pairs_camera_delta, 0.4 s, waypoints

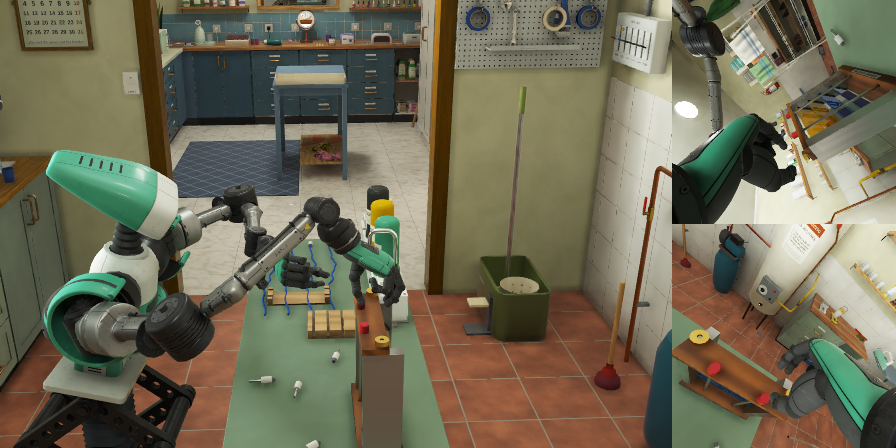R 76 149 1404, 0 93 37, 100 -2 6, 36, tips 15 21 124, 24 72 125, 6 72 125, -10 40 66, -21 39 60. L -34 126 1622, 97 16 -18, 22 -35 91, 15, tips 14 -26 124, 15 -69 125, 6 -43 74, -10 -40 66, -21 -39 60. Base. Camera 984, -1 -93 -37

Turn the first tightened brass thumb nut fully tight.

R: position x=+13 y=+56 z=-40 rotation rx=-0.1 ry=-9.6 rz=-4.4 grip=-1 thumb thumb_x=+0 thumb_y=+0 thumb_z=+0 index index_x=+0 index_y=+0 index_z=+0 middle middle_x=+0 middle_y=+0 middle_z=+0 ring ring_x=+0 ring_y=+0 ring_z=+0 little little_x=+0 little_y=+0 little_z=+0 | L: position x=+1 y=+0 z=-1 rotation rx=+0.1 ry=-0.3 rz=+0.1 grip=-1 thumb thumb_x=+0 thumb_y=-1 thumb_z=+0 index index_x=+0 index_y=+0 index_z=+0 middle middle_x=+0 middle_y=+0 middle_z=+0 ring ring_x=+0 ring_y=-1 ring_z=+0 little little_x=+0 little_y=+0 little_z=+0 | base forward=+0 left=+0 turn_left=+0.0
